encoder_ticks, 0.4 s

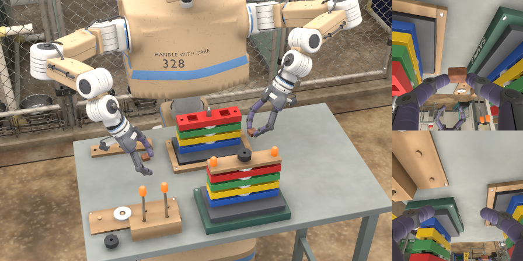R joints 113 42 -103 88 -64 30 -22, 472 -209 985, 10 48 -87, -98 21 1, 60, tips 0 -38 138, 0 38 138. L joints 122 40 -109 109 -46 22 5, 425 115 1012, 15 -55 -82, 97 24 1, 20, tips 0 19 145, 0 -18 146. Torso joints 446. Base. Camera 1748 -357 2168, -75 17 -64, 22 97 -1
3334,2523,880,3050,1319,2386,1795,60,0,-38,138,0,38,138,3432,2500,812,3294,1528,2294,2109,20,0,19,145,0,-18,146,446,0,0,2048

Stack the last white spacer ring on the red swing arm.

3289,2499,767,2819,1371,2456,1642,59,0,-38,138,0,38,138,3480,2473,874,3430,1544,2321,2190,5,0,12,143,0,-8,142,446,0,0,2048
